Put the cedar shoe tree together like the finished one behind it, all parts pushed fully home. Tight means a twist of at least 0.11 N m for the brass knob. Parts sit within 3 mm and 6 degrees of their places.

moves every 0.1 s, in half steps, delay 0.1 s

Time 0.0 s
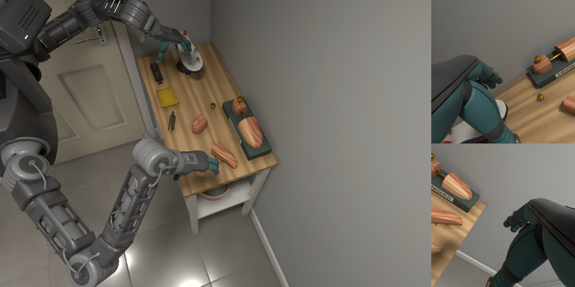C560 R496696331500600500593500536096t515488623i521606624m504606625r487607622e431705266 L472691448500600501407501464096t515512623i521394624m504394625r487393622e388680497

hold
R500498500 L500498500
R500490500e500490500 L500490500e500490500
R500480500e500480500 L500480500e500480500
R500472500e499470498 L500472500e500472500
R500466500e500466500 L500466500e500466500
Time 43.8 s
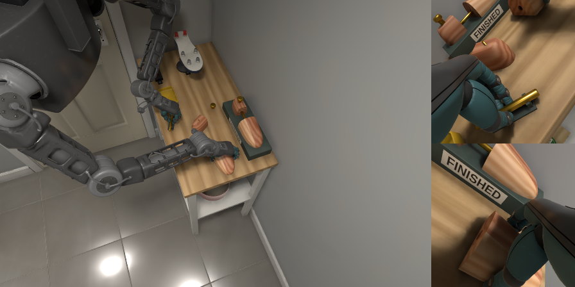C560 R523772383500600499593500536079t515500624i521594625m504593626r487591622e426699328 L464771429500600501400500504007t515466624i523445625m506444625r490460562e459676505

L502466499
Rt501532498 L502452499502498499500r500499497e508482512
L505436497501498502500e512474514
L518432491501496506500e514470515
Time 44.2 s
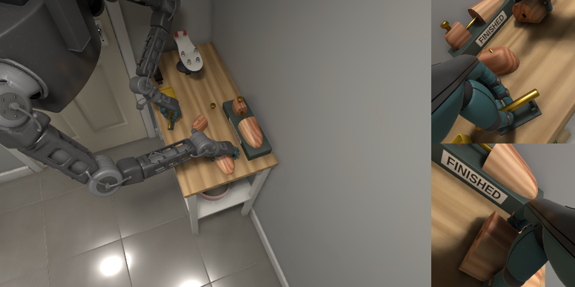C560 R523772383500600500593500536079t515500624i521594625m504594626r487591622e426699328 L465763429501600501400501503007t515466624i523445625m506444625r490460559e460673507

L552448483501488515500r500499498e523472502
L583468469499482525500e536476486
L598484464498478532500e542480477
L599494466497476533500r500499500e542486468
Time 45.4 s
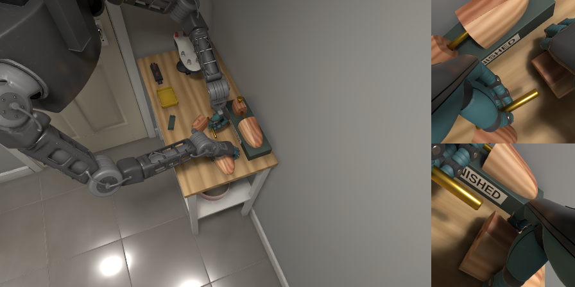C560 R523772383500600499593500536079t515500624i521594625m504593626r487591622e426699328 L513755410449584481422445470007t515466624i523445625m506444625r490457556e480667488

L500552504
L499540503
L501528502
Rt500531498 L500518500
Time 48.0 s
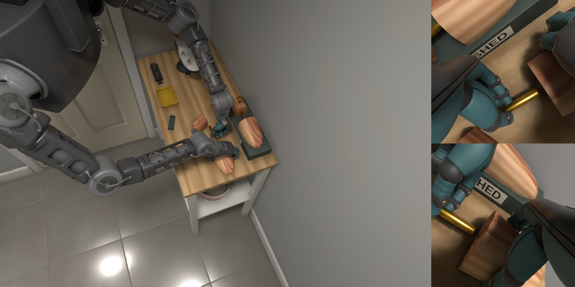C560 R523772383500600499593500536079t515500624i521594625m503594626r487591622e426699328 L515769409448583480423444468007t515466624i523445625m506444625r490457556e478673481

L504500491
L504500489
L505498488
L504498489
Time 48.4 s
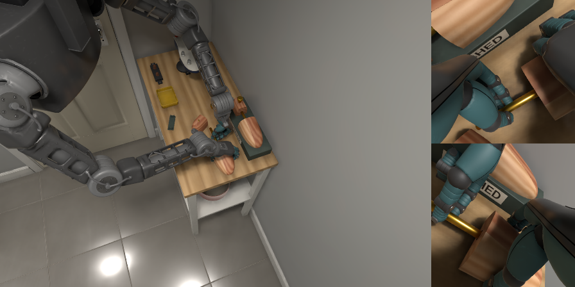C560 R523772383500600499593500536079t515500624i521594625m504593626r487591622e426699328 L515769406448583479424444468007t515466624i523445625m506444625r490457556e479674479

L504500489
L506500490
L505500488
Rm500491500 L505500488
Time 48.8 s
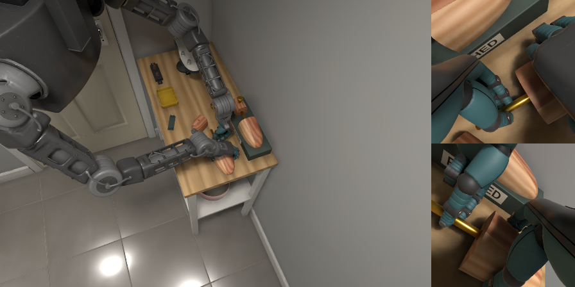C560 R523772383500600499593500536079t515500624i521594625m504593626r487591622e426699328 L516769404448583479424444468007t515466624i523445625m506444625r490457556e479674477

L504500489t500485495i499507498
Rr501496500 L504500491
L504500491
L503498492
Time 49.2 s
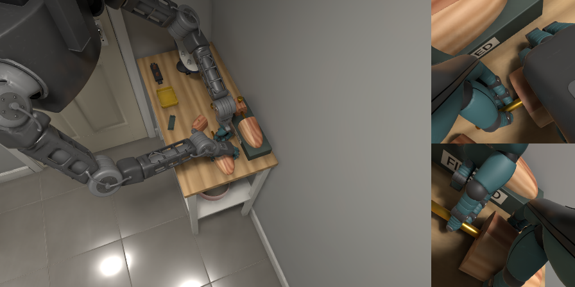C560 R523772383500600499593500536079t515500624i521594625m504593626r488591622e426699328 L517769402448583479424444468007t514466624i524445626m506444625r490457556e480675475

L502498495
hold
hold
Rr500496500
hold
hold
hold
hold
hold
Rt500532498
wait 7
Lt502486495m500506497
hold
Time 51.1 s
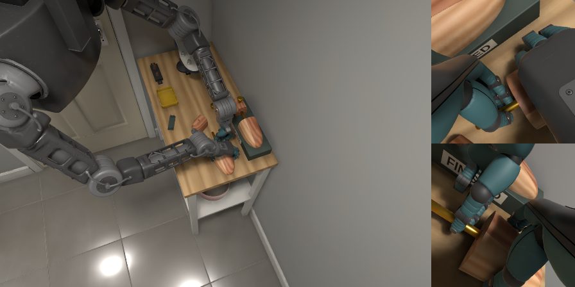C560 R523772383500600499593500536079t515500624i521594625m504593626r487591622e426699328 L517769401448583479424444468007t514466624i524444626m506444625r490457556e480675473

hold
hold
hold
hold
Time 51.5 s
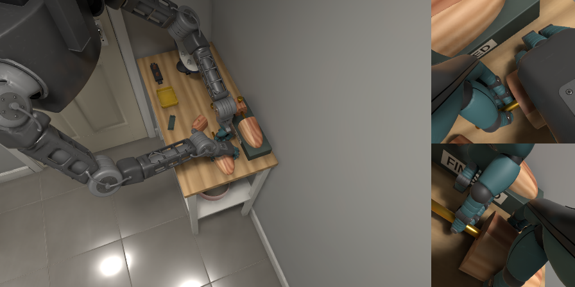C560 R523772383500600499593500536079t515500624i521594625m504593626r487591622e426699328 L517769401448583479424444468007t515466624i524444626m506444625r490457556e480675473

hold
hold
hold
hold
hold
Lt501487496i498509497m500507497
hold
hold
hold
hold
hold
hold
hold
hold
hold
hold
hold
hold
Rm501490499
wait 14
Ri500482500
hold
Rm500491500
hold
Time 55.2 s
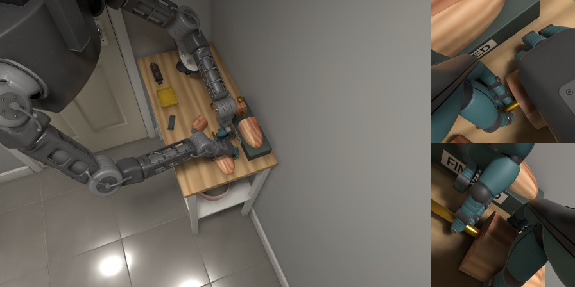C560 R523772383500600500593500536079t515500624i521594625m504593625r488591622e426699328 L517769401448583479424444468007t515466624i524445626m507444625r490457556e480675473

hold
hold
Rt501532499
hold
hold
hold
Rt501532498
hold
Lt502487496
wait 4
Lt502489497i499507497m499506497
Lt501495499i499503499m500502499
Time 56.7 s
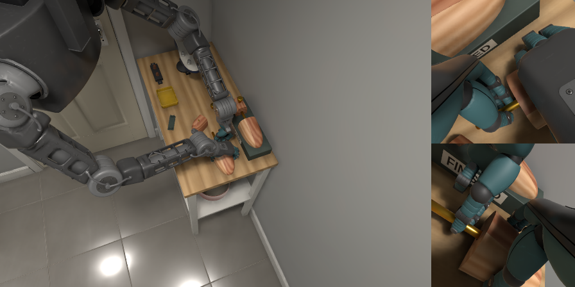C560 R523772383500600499593500536079t515500624i521594625m504593626r488591622e426699328 L517769401448583479424444468007t515466624i524445626m507444625r490457556e480675474

Lt500501500i500499500m500499500
Lt500502500i500497500m500497500
Lt500504500i500495500m500495500
Lt500508500i501488500m500490500r500501504
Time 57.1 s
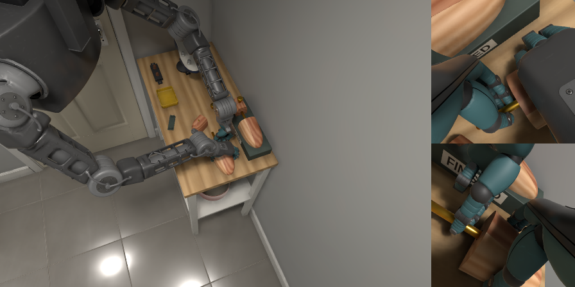C560 R523772383500600499593500536079t515500624i521594625m504593626r488591622e426699328 L517769401448583479424444468012t515468624i524442626m506442625r490457556e480675474

Lt500505500i500491500m500493500r500501505
Lt500501500i500495499r500501505
Li499500499r500501505
Rt502532498 L500494500r500501505
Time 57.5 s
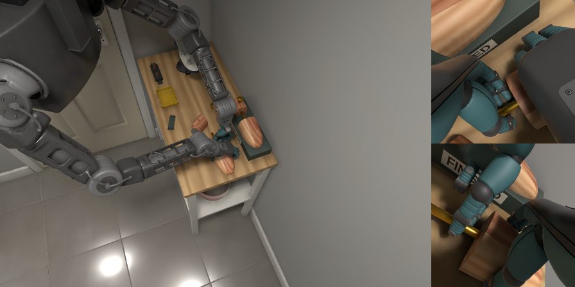C560 R523772383500600499593500536079t515500624i521594625m504593626r488591622e426699328 L517769401448583479424444468025t515473624i524433625m506434625r490459562e480675474

L500484500
Rt501532498 L502468499e509482513
L499456498
L492450506504510494500
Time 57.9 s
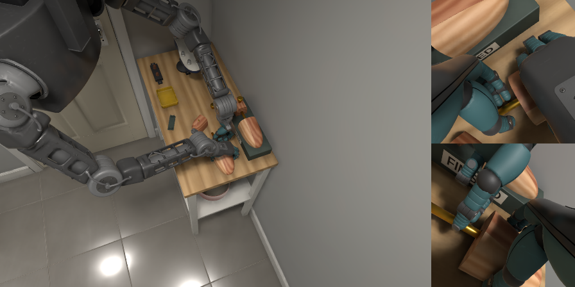C560 R523772383500600499593500536079t516500625i521594625m504593626r488591622e426699328 L517764401448583479424444468024t515473624i523433625m506434625r490459566e481673475

L481450516506524486500
L470462524505536479500
L466478531503544476500
Rt500532498 L463490534504546473500
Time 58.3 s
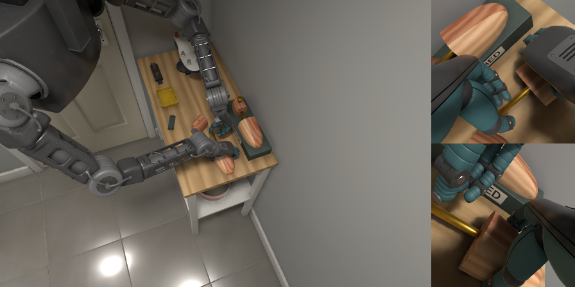C560 R523772383500600499593500536079t516500625i521594625m504593626r488591622e426699328 L513755405456589492412455483024t515473624i523433625m506434625r490459566e481668483

L462494535503546474500e486480552
L461498533498546474500e481480555
L462498535496546475500
L462500535495544476500
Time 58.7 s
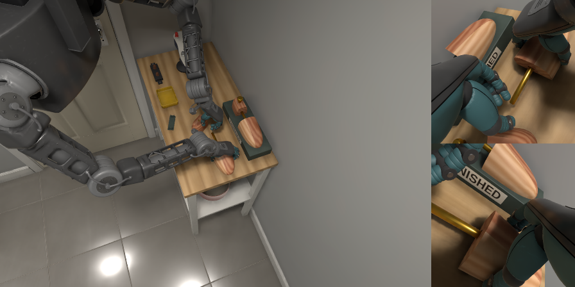C560 R523772383500600499593500536079t516500625i521594625m504593626r488591622e426699328 L506754413475597505405475516024t515473624i523433625m506434625r490459566e478664495

L465500533493540477500
Rt499532498 L471502531492536479500
L475502526492532484500
L479502520494526488500
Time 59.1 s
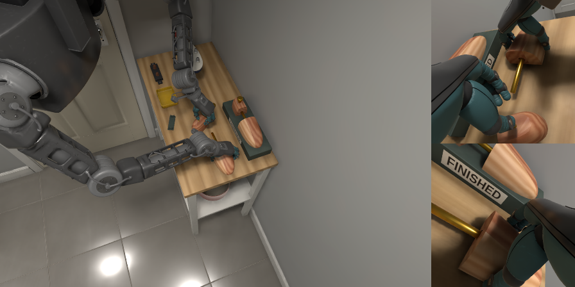C560 R523772383500600499593500536079t515500624i521594625m504593626r488591622e426699328 L499754420493600505411492544024t515473624i523433625m506434625r490459566e470661508

L484502517495520489500
Rt500532498 L488502513495514494500
L491502509496510496500
L497502504
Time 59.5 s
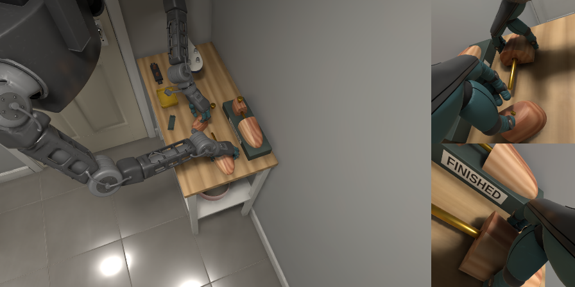C560 R523772383500600499593500536079t515500624i521594625m504594626r488591622e426699328 L496754424501600501418500557024t515473624i523433625m506434625r490459566e465659514

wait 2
Rt501532498
L500500500
hold
Lt500506501i500492502m500496500r500501502
Lt500519502i500479503m500485502r500501518
Lt500531500i498468500m499471501r498485543
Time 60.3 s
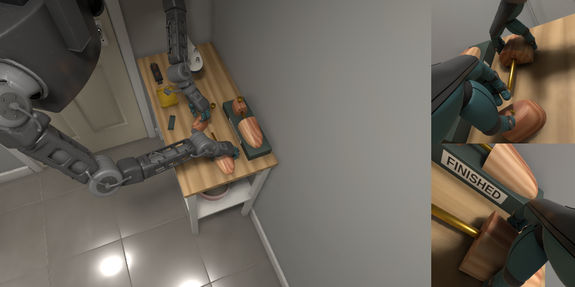C560 R523772383500600499593500536079t515500624i521594625m504594626r488591622e426699328 L496755424501600501418501557027t515474625i523431626m506433625r490460566e464658515

Lt500532498i498471497m498468500r497453552
Lm498477498r497441534
Lt500510498i499493498m499488498r500455511
Ri499481500 Lr501477499
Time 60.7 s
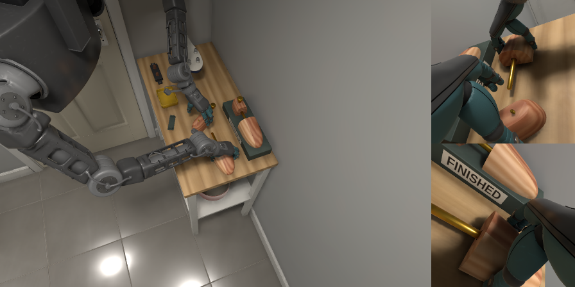C560 R523772383500600499593500536079t515500624i521594625m504594626r488591622e426699328 L496755424501600501418501557096t515509624i522396625m505398626r487419623e464658515

Lr500488498
Rr501496500
hold
hold
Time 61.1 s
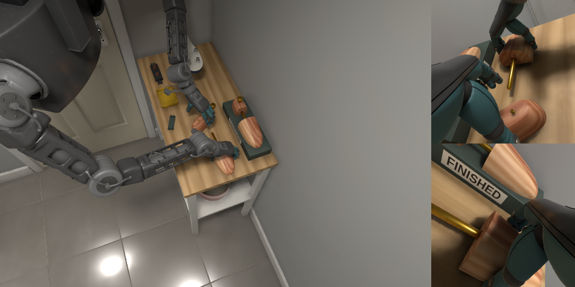C560 R523772383500600499593500536079t515500624i521594625m504593626r488591622e426699328 L496755424501600501418501557096t515512623i521394624m504394625r487393622e464658515

hold
Rr500496500
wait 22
L500506500t500492501i500507501m500509500r500509500
L502516499t500489501i500512501m500512500r500512500e507504492
L502530499t500493501i500509501m500512500r500512500
L504540500t500495500i500504500m499505500r500505500
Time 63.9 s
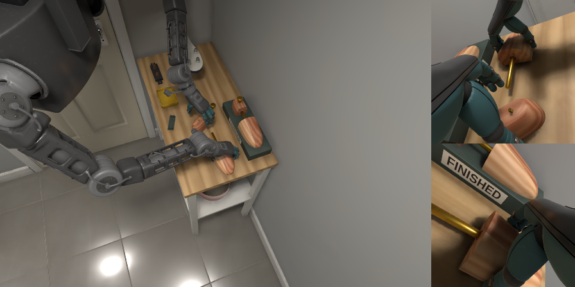C560 R523772383500600499593500536079t515500624i521594625m504593626r488591622e426699328 L496757424501600501418501558084t515503624i521404625m505404625r487403621e465659514

L503542501t500497500m499500500r500503500
L502540499t500492501i500504500m500501500
L500534500t500498500i500501500
L500528500t500493500i500503500m500504500
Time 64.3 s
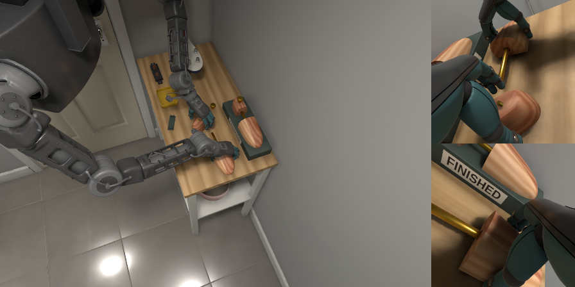C560 R523772383500600499593500536079t515500624i521594625m504593626r488591622e426699328 L497766424501600501418501557075t515497625i521408626m504407625r487407621e465664511

L500520500t500499500i500501500m500501500
L500512500t500502500i500500499
Li500499500
hold
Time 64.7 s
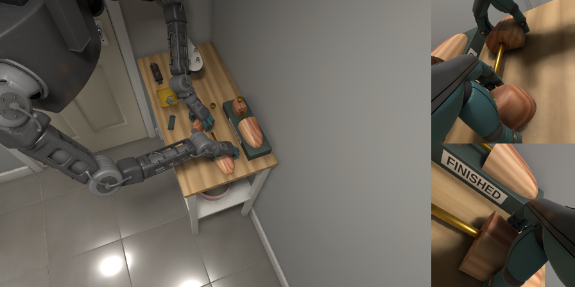C560 R523772383500600499593500536079t515500624i521594625m504593626r488591622e426699328 L497770424501600501418501557073t515496625i521409625m504409625r487408621e465666509

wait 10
Lt500499500i500502500m500502500r500503500
Lt500497500i500504500m500505500r500505500
Li500504500m500505500r500505500
Lt500497500i500504500m500505500r500505500
Lt500497500i500504500m500505500r500505500
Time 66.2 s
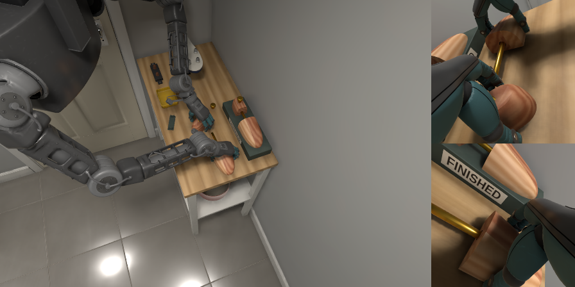C560 R523772383500600499593500536079t515500624i521594625m504593626r488591622e426699328 L497770424501600501418501557068t515495625i521412626m504413625r487412621e465666509

Lt500497500i500504500m500505500r500505500
Lt500497500i500504500m500505500r500505500
Lt500497500i500505500m500505500r500505500
Lt500497500i500505500m500505500r500505500
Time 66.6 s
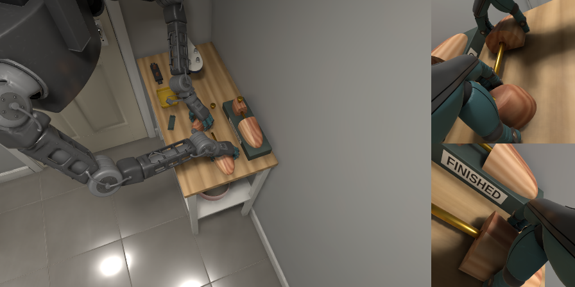C560 R523772383500600499593500536079t515500624i521594625m504593626r488591622e426699328 L497770424501600501418501557059t515492625i521417626m504419625r487418621e465666509

Lt500497500i500505500m500505500r500505500
Rm501490499 Lt500496500i500505500m500505500r500505500
Lt500496500i500505500m500501500r500505500
Lt500501500i500505500m500499500r500505500
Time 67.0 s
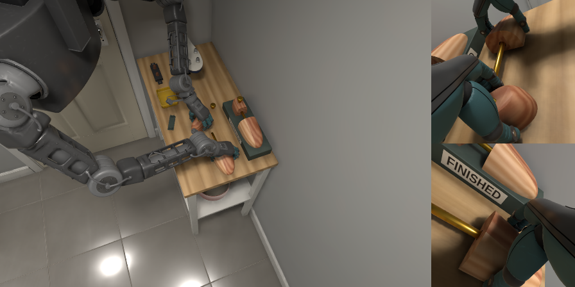C560 R523772383500600499593500536079t515500624i521594625m504593626r488591622e426699328 L497770424501600501418501557051t515490625i521423626m504424625r487424621e465666509

Ri500481501 Li500506500r500499500
Rm500491500 Lt500494499i500503499m500502499r500501500
Lt500483498i500505499m500505499r500502500
Lt501475497i500509498m500507499r500503499
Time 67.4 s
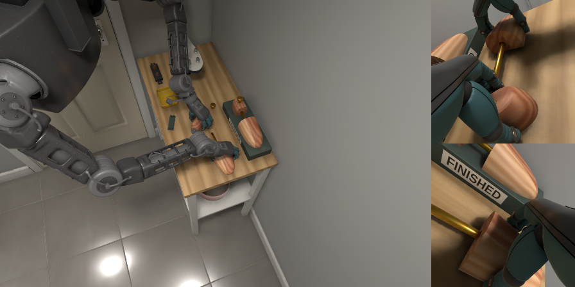C560 R523772383500600499593500536079t515500624i521594625m504593625r488591621e426699328 L497770424501600501418501557050t515491625i521427626m504424625r487426622e465666509

Lt501477497i500511498m500506499r501504499
Lt501476496i500514497m500508498
L500494500t500477496
L500484500
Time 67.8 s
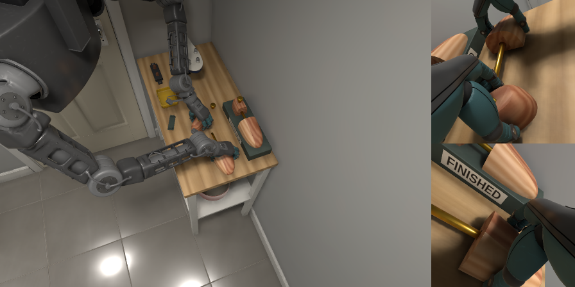C560 R523772383500600499593500536079t515500624i521594625m504593626r488591621e426699328 L497770424501600501418501557047t516488624i521426625m504425625r488426622e465666509

L503476501498510501500
L506472499498520501500e513468509
L507474501500532500500
L508480498500540500500
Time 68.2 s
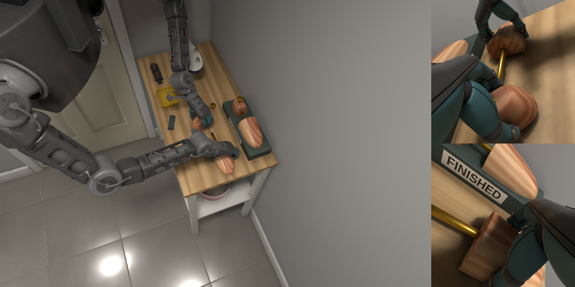C560 R523772383500600499593500536079t515500624i521594625m504593626r488591621e426699328 L497765424501600500423501563047t516488624i521427625m504425625r488426622e466662511

L507488501500548500500
L509492500500552500500
L511494499500554500500
L511496499500554500500
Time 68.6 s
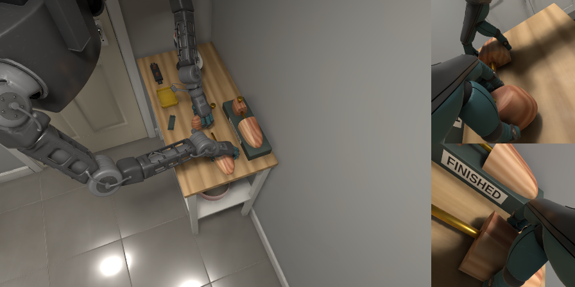C560 R523772383500600499593500536079t515500624i521594625m504593626r488591621e426699328 L499762424502600500449501586047t516488624i521427625m504425625r488426622e472654510

L512496501500554500500
L513498503501552502500
L513498503503550501500
L510498502502546499500e534474447
